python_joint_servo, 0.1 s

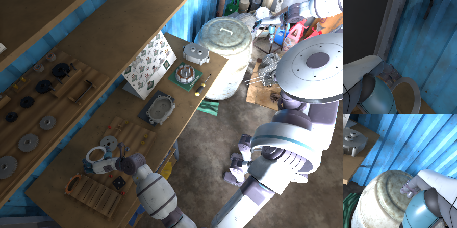R joints 62 140 -78 133 66 -11 48, 299 -653 152, 0 0 -100, 94 -35 0, 119, tips 21 -14 152, 30 130 154, 6 130 155. L joints 53 66 -25 106 17 -56 121, 830 524 180, 76 -27 -59, -40 -91 -11, 100, tips 21 3 153, 34 -119 155, 9 -118 155. Torso joints 448. Base. Camera 327 560 1185, 23 -37 -90, -89 -45 -5
right.servo_j([1.087, 2.436, -1.367, 2.315, 1.144, -0.196, 0.842])
right.gripper.move(0.119)
right.move_thumb(0.021, -0.014, 0.152)
right.move_index(0.030, 0.130, 0.154)
right.move_middle(0.006, 0.130, 0.155)
left.servo_j([0.926, 1.146, -0.443, 1.851, 0.297, -0.984, 2.105])
left.gripper.move(0.100)
left.move_thumb(0.021, 0.003, 0.153)
left.move_index(0.034, -0.119, 0.155)
left.move_middle(0.009, -0.118, 0.155)
torso.move(0.448)
base.move(0.000, 0.000, 0.000)

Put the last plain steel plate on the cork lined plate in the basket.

right.servo_j([1.086, 2.438, -1.366, 2.315, 1.147, -0.193, 0.841])
left.servo_j([0.993, 1.149, -0.502, 1.918, 0.404, -1.037, 1.973])
left.gripper.move(0.086)
left.move_thumb(0.023, -0.006, 0.154)
left.move_index(0.033, -0.114, 0.156)
left.move_middle(0.009, -0.113, 0.155)
torso.move(0.447)
